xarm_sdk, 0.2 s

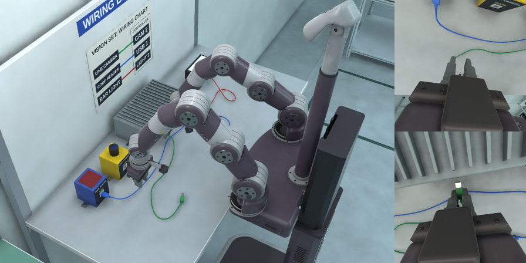R 538 -62 869, 31 0 -95, 0 -100 0, 14. L 444 254 952, 11 -11 -99, -1 -99 11, 23. Base. Camera -241 1128 2312, 33 -62 -71, -87 -49 2
right.set_servo_cartesian([537.9, -61.8, 868.9, 179.8, -18.1, 0.3])
right.set_gripper_position(125)
left.set_servo_cartesian([443.8, 254.2, 952.2, 173.6, -6.5, 0.0])
left.set_gripper_position(207)
base.move(0.0, 0.0, 0.0)

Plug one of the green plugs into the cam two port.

right.set_servo_cartesian([542.6, -61.5, 868.1, 179.8, -18.2, 0.3])
right.set_gripper_position(0)
left.set_servo_cartesian([443.7, 254.1, 952.2, 173.6, -6.4, 0.0])
base.move(-0.1, 0.0, 0.0)
